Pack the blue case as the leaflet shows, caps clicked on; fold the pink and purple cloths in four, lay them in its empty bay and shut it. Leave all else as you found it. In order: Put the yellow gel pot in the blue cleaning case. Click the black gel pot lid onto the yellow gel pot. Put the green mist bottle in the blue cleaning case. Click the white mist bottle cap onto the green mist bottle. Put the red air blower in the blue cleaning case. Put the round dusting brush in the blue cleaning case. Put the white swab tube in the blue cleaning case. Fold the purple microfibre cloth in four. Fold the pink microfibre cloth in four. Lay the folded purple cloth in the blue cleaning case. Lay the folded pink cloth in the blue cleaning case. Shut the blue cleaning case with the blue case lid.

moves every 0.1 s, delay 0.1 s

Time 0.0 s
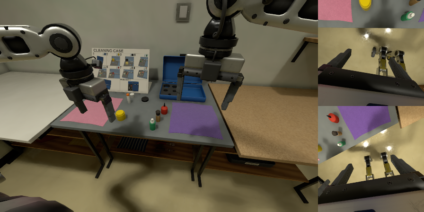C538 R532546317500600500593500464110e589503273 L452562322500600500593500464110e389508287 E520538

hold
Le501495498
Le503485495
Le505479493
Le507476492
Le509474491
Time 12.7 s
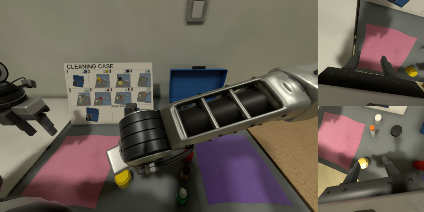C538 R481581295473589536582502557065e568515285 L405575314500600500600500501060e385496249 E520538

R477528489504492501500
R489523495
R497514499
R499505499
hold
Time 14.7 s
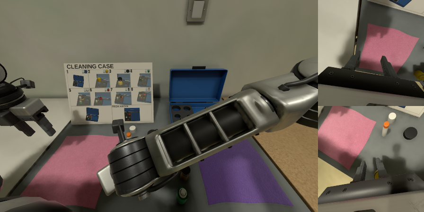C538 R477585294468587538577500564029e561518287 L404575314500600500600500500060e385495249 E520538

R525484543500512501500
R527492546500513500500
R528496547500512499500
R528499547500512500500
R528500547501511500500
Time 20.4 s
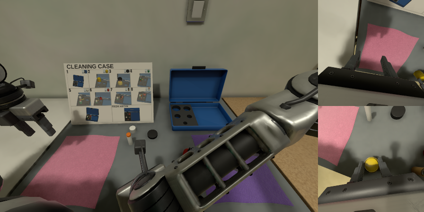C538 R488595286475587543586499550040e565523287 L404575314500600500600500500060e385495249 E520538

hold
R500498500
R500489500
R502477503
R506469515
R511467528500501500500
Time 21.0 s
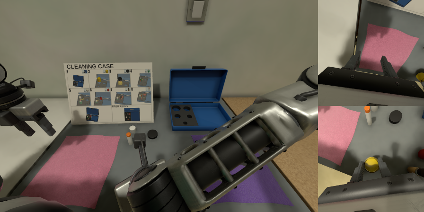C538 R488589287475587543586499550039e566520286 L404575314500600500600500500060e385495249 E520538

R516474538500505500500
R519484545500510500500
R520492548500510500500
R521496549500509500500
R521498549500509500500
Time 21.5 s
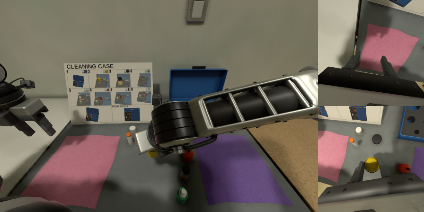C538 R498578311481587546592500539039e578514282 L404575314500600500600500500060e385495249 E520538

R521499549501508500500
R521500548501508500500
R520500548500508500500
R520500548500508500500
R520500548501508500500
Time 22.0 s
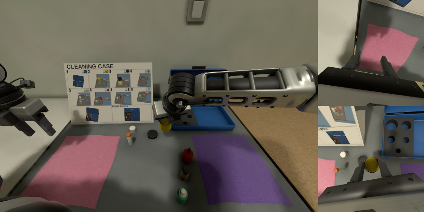C538 R510578338489587548597500523039e581517281 L404575314500600500600500500060e385495249 E520538

R520500548501508500500
R521500549501508500500
R520501548500509500500
R520502548500510500500
R518503544501508500500
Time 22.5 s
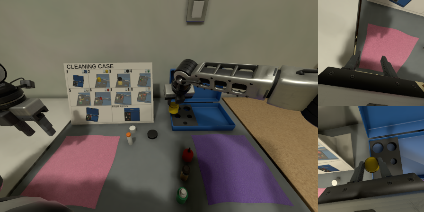C538 R522578365497587549600500507039e574522285 L404575314500600500600500500060e385495249 E520538

R515506539501505500500
R510511526
R504515512501501500500
R501511504
R499504501
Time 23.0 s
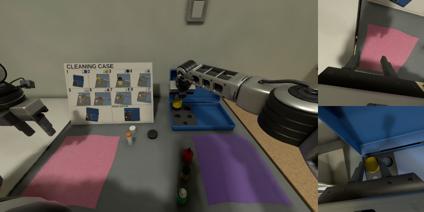C538 R529584379500587549600500500039e561530288 L404575314500600500600500500060e385495249 E520538

hold
hold
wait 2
R499507500
R498514500
R498518500
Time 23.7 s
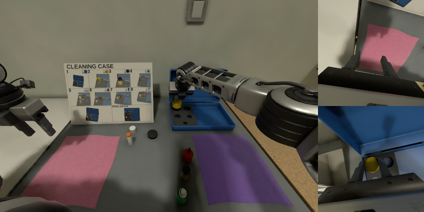C538 R528585380500587550600500500039e560531288 L404575314500600500600500500060e385495249 E520538

R499517500 L502500500
R500514499 L511502503
R500510500500500500510 L522503506501500500503
R500506500500500500509 L534504509503500500500
R500500499 L543505511504500500500
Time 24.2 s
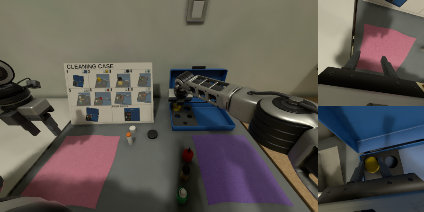C538 R528594380500587550600500500050e558536287 L409576315500600501600500500063e385496251 E520538

R501488499 L547506512504500500500
R503475498 L548506512504500499500
R510464489 L549506512504500499500
R517462480 L548506512504501500504
R520473477497500500500 L539505510503500500500e498566543
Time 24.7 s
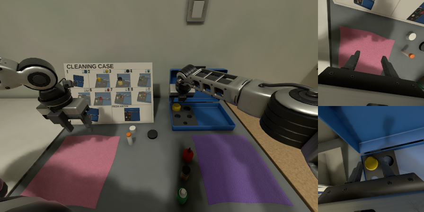C538 R530584377500587550600500500048e565529287 L435579322500600508600500500063e383506271 E520538

R519486477495500500500 L529504508503499499500e504577534
R517491478494500500500 L525504507503499499500e514577530
R520492475493500500503 L529504507503500500500e525564533
R528495467492499500500 L538504510503501500500e535547539
R535498460492499500500 L546505512504500500503e541531542
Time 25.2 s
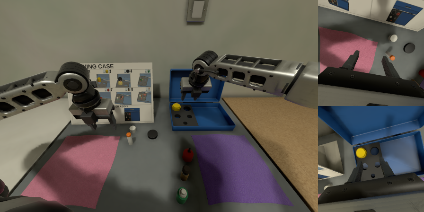C538 R540575364500590543600500500052e582521282 L453581326500599514600500501067e389545291 E520538

R537500456491500500500 L550506512504500500500e542517540
R536501456491500500503 L549507512504501500500e541506536
R536501456492500500500 L548508512505500500500e539498532
R537502456492500500500 L547511512505500500500e536495527
R537501456491500500500 L545516511504500499500e535494522
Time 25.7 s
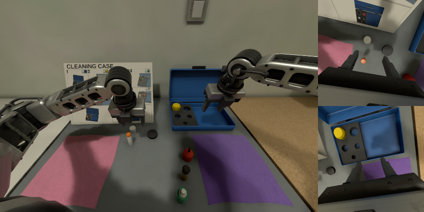C538 R560574341500596529600500501054e604517267 L479585333499598522600500501070e412553312 E520538

R536501456491500500500 L537520509503500499503e530502514
R537502456492500499500 L522520505e518508505
R537502456492500499504 L508518501
R536501456491500500500 L502511500
R536501456490500500504
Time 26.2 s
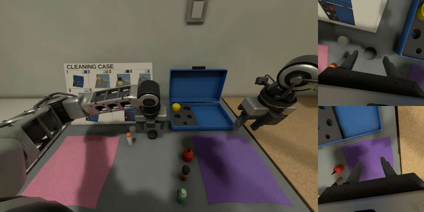C538 R580575316500599515600499501056e620518248 L496595336500597526600500501073e425555319 E520538

R536503456490500500500e514503464 L500500500
R533505460491500500500e512503464
R525507470
R516508481
R508505491
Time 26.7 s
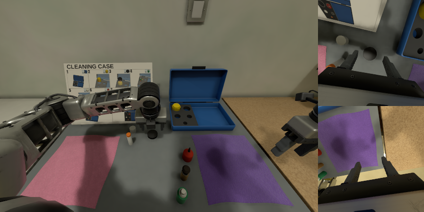C538 R597576294500600501600500501060e627520228 L496595336500597526600500501073e425555318 E520538

hold
hold
L500510500500500500495
L499520500500500500491
L499523500
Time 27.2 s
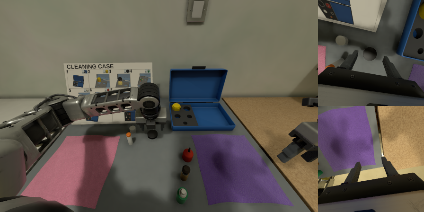C538 R599578292500600500600500501060e628521225 L496597336500597526600500501068e425556318 E520538

L499520500500500500491
L500513499
L500505499
L500501500
L500500500500501500481
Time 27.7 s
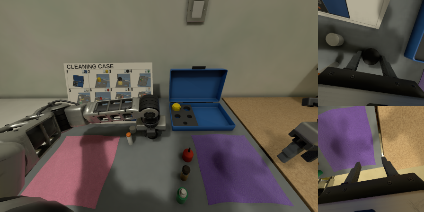C538 R599578292500600500600500500060e628521225 L495606336500597526600500501055e424559316 E520538

hold
hold
hold
L500498500
L500488501
L501476502
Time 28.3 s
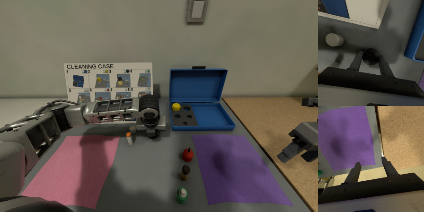C538 R599578292500600500600500501060e628521225 L495605336500597526600500500046e424559316 E520538

L507466509
L514461518
L522467528e528483515
L528478536e533485514
L531488540e538487512
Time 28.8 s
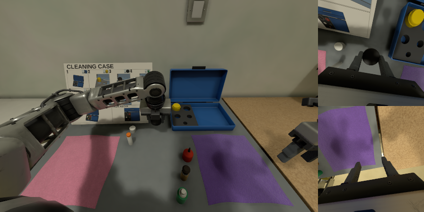C538 R599578292500600500600500501060e628521226 L501588344500597526600500500046e432552322 E520538

L532495542
L532499542501500500500
L532502542
L531504540
L527507536
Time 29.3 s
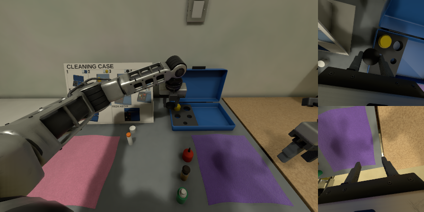C538 R599578292500600500600500500060e628521225 L519585367499597525600501500046e454546326 E520538

L518512524
L508516512
L502512505
L500505501
hold
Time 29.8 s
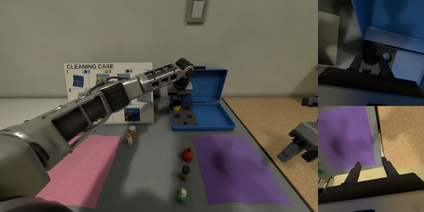C538 R599578292500600500600500501060e628521225 L528590378500597526600500500046e468545324 E520538

hold
L501508500
L501515499
L501516499
L500513500
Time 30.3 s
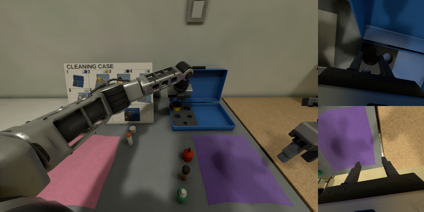C538 R599578292500600500600500501060e628521225 L528594377500597526600500500046e468547324 E520538

L500514500
R500501501 L500516500
L500511500
R500501502499500500500 L500505499
L500498499
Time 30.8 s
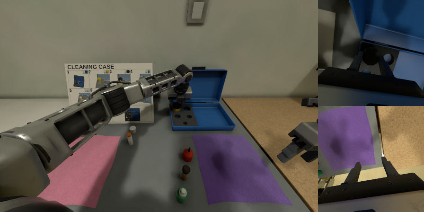C538 R599578292500600501600500500060e628521226 L528595378500596527600500500046e468548324 E520538

L500493499e500492502
L500492500
hold
hold
hold
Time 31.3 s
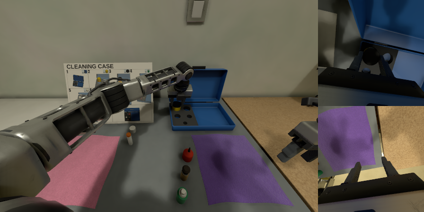C538 R599578292500600500600500500060e628521226 L528593377500597526600500500046e468546324 E520538

hold
hold
L500499500
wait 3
L500504500
L500508500500500500510
L500507500
hold
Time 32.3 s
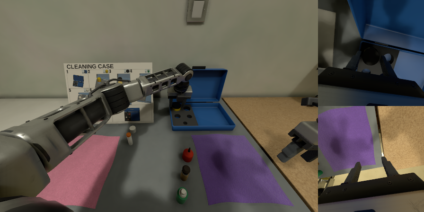C538 R599578292500600500600500500060e628521226 L528595377500597526600500500056e468546324 E520538

hold
L499498499
L499488497
L500477493
L498475477
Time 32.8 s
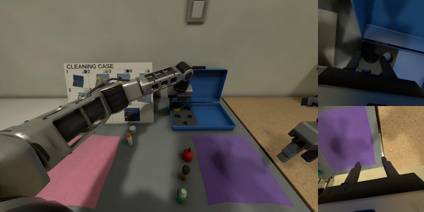C538 R599578292500600500600500500060e628521226 L528592376500597526600500500056e467546324 E520538

L496479459
R500500500 L496486450
L496492446
L496498445e485501501
L496500445e487489503
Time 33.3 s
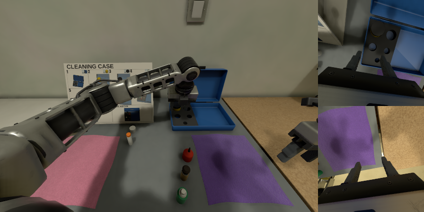C538 R599578292500600500600500500060e628521226 L526583352500596527600500500056e458547325 E520538

L496500444e490482504
L495501444e494478504
L495501444e500478503
L496500444e507479502
L496501444e513480501
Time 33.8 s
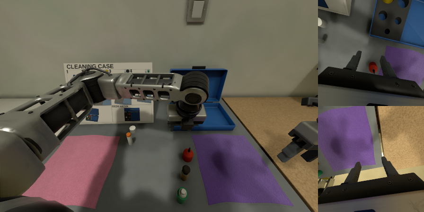C538 R599578292500600500600500500060e628521226 L523583322500596527600500500056e454538327 E520538

L496501444e519480500
L496501444e524485498
L496502444e531482495
L496504445e534488494
L496506449499499500500e537498490
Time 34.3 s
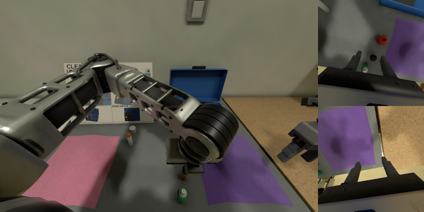C538 R599577292500600500600500500060e628521226 L520583291500596527600500500056e466527326 E520538

L497510463e529507492
L499513480e517510495
L500509491e507506498
Le501503499
L500500500
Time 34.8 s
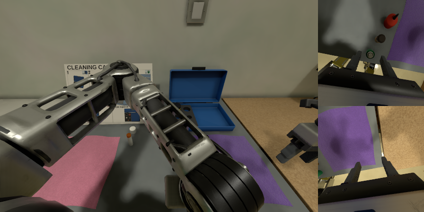C538 R599579292500600500600500500060e628521226 L519589277500597526600500501056e479531322 E520538

hold
hold
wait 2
L501501500
hold
hold
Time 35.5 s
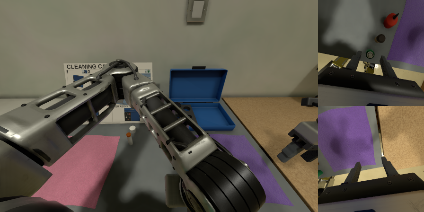C538 R599578292500600500600500500060e628521226 L519588277500597526600500501056e478530322 E520538

hold
L500510500500500500494
L500520500500500500490
L499522500
L500519500500500500491
L500512500
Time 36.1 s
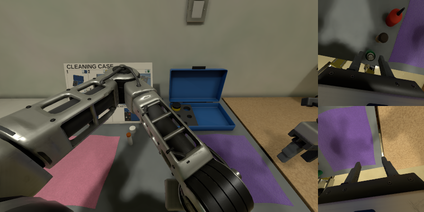C538 R599578292500600500600500500060e628521226 L519595277500597526600500501046e479534322 E520538

L500505500500501500500
hold
hold
L500500500500500500482
hold
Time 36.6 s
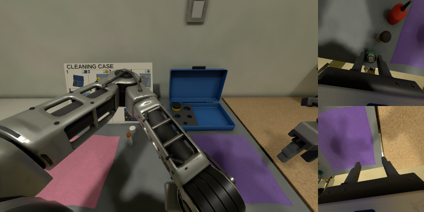C538 R599578292500600500600500500060e628521226 L519598277500597526600500500037e479536322 E520538

L500500500
hold
L500498500
L500489500
L500477501
L500464505
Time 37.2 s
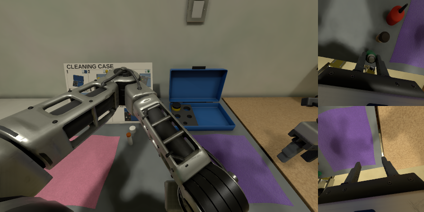C538 R599578292500600500600500500060e628521226 L519595277500597526600500500028e479535322 E520538

L501456510e491464502
L502458521e481458503
L503466532e471469505
L504480542e469489506
L505492548
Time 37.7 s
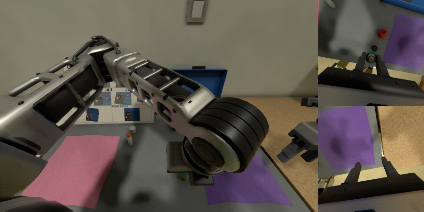C538 R599578292500600500600500500060e628521226 L520574289500597525600500500028e470518324 E520538

L505498551
L504500551
L504500551
L505500551
L505500551
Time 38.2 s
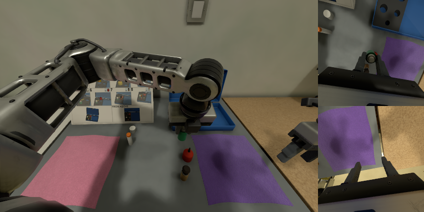C538 R599578292500600500600500500060e628521226 L523573317500597525600500500028e456520327 E520538

L505500551e494499500
L505500551
L505500551
L505504550
L505508548
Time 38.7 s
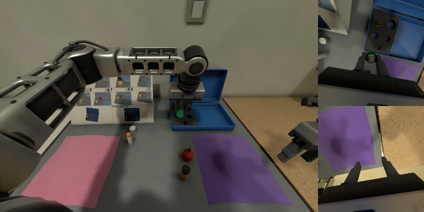C538 R599578292500600500600500500060e628521226 L526574346500597525600500500028e454522327 E520538

L504518538
L503528526
L503528514
L502522503
L501512499
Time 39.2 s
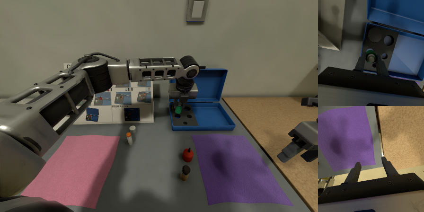C538 R599578292500600500600500500060e628521226 L528585361500597525600500500028e458529327 E520538

L500504499
hold
hold
L500507501
L500515502
L500518501
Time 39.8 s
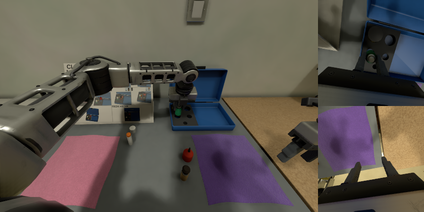C538 R599578292500600500600500500060e628521226 L528588361500597526600500500028e458531327 E520538

L501517500
L500514500
L500510500500500500510
L500505500500500500509
hold
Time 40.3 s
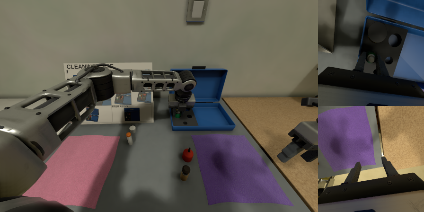C538 R599578292500600500600500500060e628521226 L528597361500597526600500500030e459535327 E520538

hold
L500499499
L500490499
L498480500
L489474497
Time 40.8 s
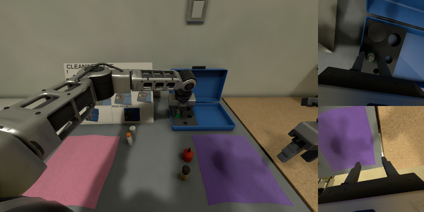C538 R599578292500600500600500500060e628521226 L528594361500597526600500500037e459535327 E520538

L478474492500500500504
L467483488
L458492486500500500503e455493497
L454498485e453496494
L454500484499499500503e452497490
